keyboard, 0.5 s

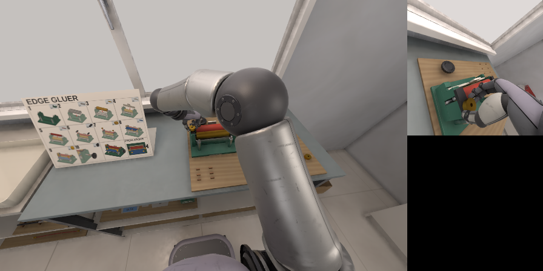R -47 410 408, 0 100 1, 85 0 53, 22, tips 12 20 105, 20 55 105, 6 55 105, -9 35 47. Base. Head -8 49. Camera 1330, 0 75 66, 100 0 0

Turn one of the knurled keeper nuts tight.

> q63 z13 thumb 0 -6 0 index -1 6 0 middle 0 7 0 ring 0 -1 5
